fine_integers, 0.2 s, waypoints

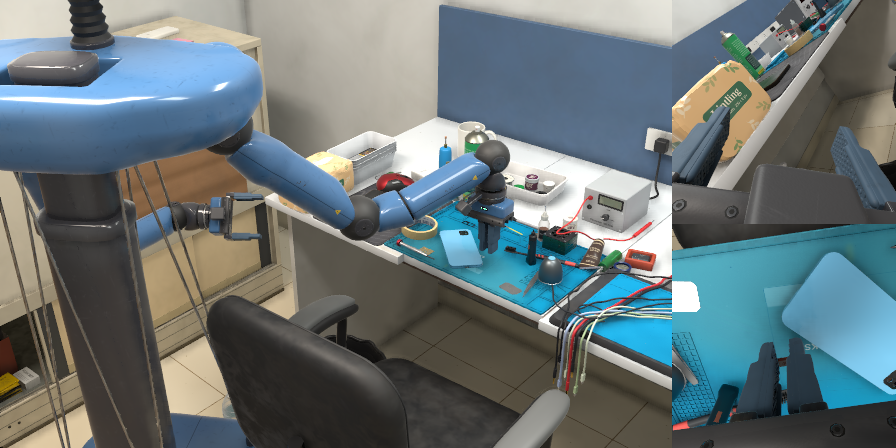R 320 -733 801, 0 -1 -100, 51 86 -1, 12. L 468 -134 760, 7 -100 2, -64 -6 -77, 94. Base. Camera -1325 -737 1774, 85 19 -49, 19 -98 -4
31983,-73294,80085,8244,30282,-142,1207,46800,-13410,75979,7266,-17986,18778,9380,0,0,0

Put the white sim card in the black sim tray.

36701,-71235,79949,7421,30523,67,1158,46802,-13447,75965,7246,-18029,18746,9380,-15,25,1
